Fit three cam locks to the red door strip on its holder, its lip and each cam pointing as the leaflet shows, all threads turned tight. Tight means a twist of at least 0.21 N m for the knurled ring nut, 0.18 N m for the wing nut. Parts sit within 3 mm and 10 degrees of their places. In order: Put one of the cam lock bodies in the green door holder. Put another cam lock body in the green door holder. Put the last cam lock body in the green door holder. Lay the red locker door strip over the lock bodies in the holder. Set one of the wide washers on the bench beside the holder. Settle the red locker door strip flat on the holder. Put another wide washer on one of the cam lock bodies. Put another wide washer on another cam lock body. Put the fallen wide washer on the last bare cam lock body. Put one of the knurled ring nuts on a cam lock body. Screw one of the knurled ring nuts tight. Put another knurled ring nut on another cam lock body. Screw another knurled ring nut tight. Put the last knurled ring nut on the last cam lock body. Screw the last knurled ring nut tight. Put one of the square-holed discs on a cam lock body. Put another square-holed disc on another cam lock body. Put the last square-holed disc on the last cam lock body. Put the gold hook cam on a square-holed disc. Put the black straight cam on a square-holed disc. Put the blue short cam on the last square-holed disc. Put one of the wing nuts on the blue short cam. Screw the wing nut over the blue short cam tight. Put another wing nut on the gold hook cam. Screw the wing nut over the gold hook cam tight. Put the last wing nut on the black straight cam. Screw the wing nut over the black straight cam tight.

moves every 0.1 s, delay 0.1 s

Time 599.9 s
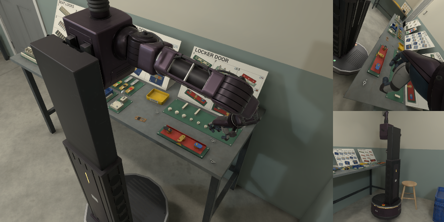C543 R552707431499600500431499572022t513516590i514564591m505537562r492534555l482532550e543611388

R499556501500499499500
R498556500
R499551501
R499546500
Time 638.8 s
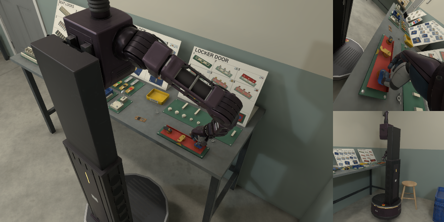C543 R535738451500600501421499561005t516527590i515553591m506537562r492534556l482533550e545638406

R499495499499434500500
R499496499499434500500
R498497500499435499500
R498499500499435499500
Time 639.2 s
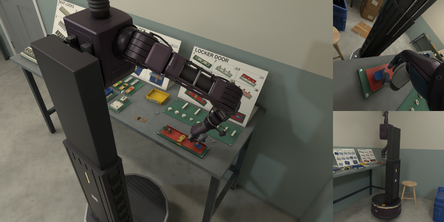C543 R534736451500600501403500477006t515526590i515553591m506537562r492534556l482533550e548640421

R498499499499434500500
R499500499499434500500
R499500500499434500500e500499532
R499500500500435499500
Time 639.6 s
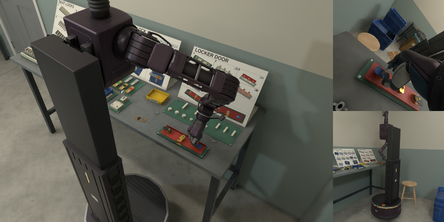C543 R534736450500600500457500410006t515526590i515553591m506537562r492534556l482533550e549640434

R499501499500435499500
R498504499500442500500
R498507500499464500500
R498507501500485500500
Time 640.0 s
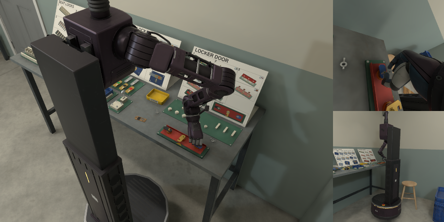C543 R534738450500600500529500404006t515526590i515553591m506537562r492534556l482533550e548641441

R499505500
hold
hold
hold
R498499501500524500500
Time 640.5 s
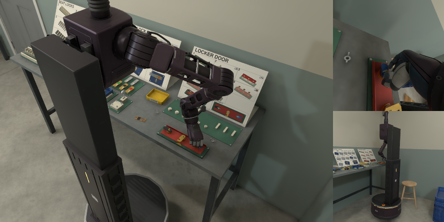C543 R535739450500600500532500405006t515526590i515553591m506537562r492534556l482533550e547642441

R498500501500549500500
R499500502500563500500e502499484
R499500501499564500500
R499499502500564500500
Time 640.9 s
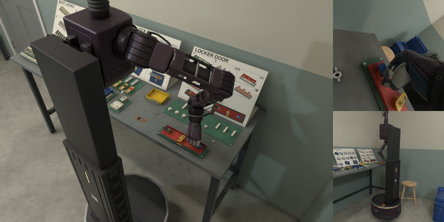C543 R534739450500600500468500405006t514526590i515553592m506537562r492534556l482533550e548642436

R499499502500564500500
R500499502501564500500
R500500501501564500500
R500500501500564500500
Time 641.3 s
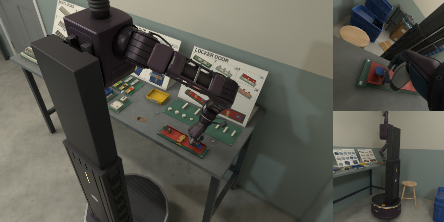C543 R534739451500600500407500464006t514526591i515553592m506537562r492534556l482533550e547642423

R500500501500565500500
R501499500501565500500t501501500
R501499500501565500500i499500500
R500499499501564500500t502501500
